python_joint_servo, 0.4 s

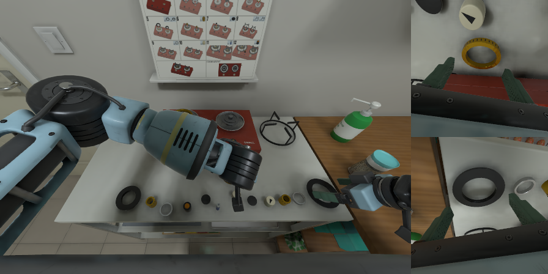R joints 134 102 -119 137 -113 54 -163, 379 -394 44, 40 17 -90, -37 93 0, 101. L joints 125 -1 -107 107 60 -75 99, 441 -94 44, 42 -12 -90, 27 96 0, 86. Torso joints 315. Base. Head 0 50. Camera 220 0 482, 64 0 -76, 0 -100 0
right.servo_j([2.337, 1.789, -2.078, 2.385, -1.966, 0.947, -2.838])
right.gripper.move(0.101)
left.servo_j([2.182, -0.010, -1.869, 1.859, 1.044, -1.316, 1.729])
left.gripper.move(0.086)
torso.move(0.315)
base.move(0.000, 0.000, 0.000)
head.move(-0.001, 0.870)

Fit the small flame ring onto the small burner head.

right.servo_j([2.334, 1.795, -2.079, 2.388, -1.975, 0.943, -2.837])
head.move(-0.001, 0.868)
